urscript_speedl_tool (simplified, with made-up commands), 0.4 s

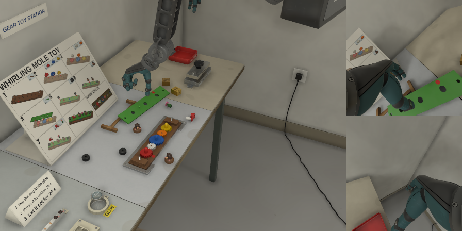R 95 662 1745, -20 95 -25, -13 22 97, 72, tips 15 -12 123, 16 105 124, 6 44 75, -10 40 66. L -126 791 1236, -4 100 -8, 87 0 -50, 66, tips 15 -6 125, 24 -87 125, 6 -88 125, -10 -41 66. Base. Camera 862, 1 59 80, 100 -1 0

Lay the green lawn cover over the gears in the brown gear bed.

right: speedl(in_tool([0.000, 0.000, 0.000, 0.00, 0.00, 0.00]), a=5)
right: rq_move(64)
right: set_thumb([0.000, 0.000, 0.000])
right: set_index([0.000, 0.000, 0.000])
right: set_middle([0.000, 0.000, 0.000])
right: set_ring([0.000, 0.000, 0.000])
left: speedl(in_tool([-0.005, 0.020, 0.020, 0.12, 0.06, 0.08]), a=5)
left: rq_move(103)
left: set_thumb([0.000, -0.007, 0.000])
left: set_index([0.000, 0.004, -0.001])
left: set_middle([0.000, 0.007, 0.001])
left: set_ring([0.000, 0.000, 0.000])
set_base([0.000, 0.000, 0.000])
